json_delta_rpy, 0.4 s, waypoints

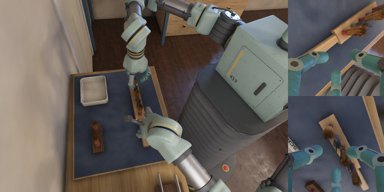R 408 -259 137, 0 0 -100, -29 96 0, 43, tips 0 -33 147, 24 14 147, -24 14 147. L 445 -64 112, -14 -52 -84, -20 -82 54, 37, tips 0 34 147, 20 -11 147, -20 -11 147. Base. Camera 627 188 756, -29 -48 -83, -89 45 5

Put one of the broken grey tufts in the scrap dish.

{"right": {"position": {"x": -0.1, "y": 0.6, "z": 0.4}, "rotation": {"roll": -0.1, "pitch": 0.0, "yaw": -0.1}, "grip": 0.14, "thumb": {"thumb_x": 0.0, "thumb_y": 13.5, "thumb_z": -3.4}, "index": {"index_x": -15.2, "index_y": -8.5, "index_z": -5.6}, "middle": {"middle_x": 15.2, "middle_y": -8.3, "middle_z": -5.6}}, "left": {"position": {"x": 6.3, "y": -19.1, "z": -3.1}, "rotation": {"roll": -2.2, "pitch": 0.2, "yaw": -0.8}, "grip": 0.09, "thumb": {"thumb_x": 0.0, "thumb_y": -13.4, "thumb_z": -1.6}, "index": {"index_x": -11.1, "index_y": 5.9, "index_z": -2.6}, "middle": {"middle_x": 11.1, "middle_y": 5.9, "middle_z": -2.6}}, "base": {"forward": 0.0, "left": 0.1, "turn_left": 0.0}}
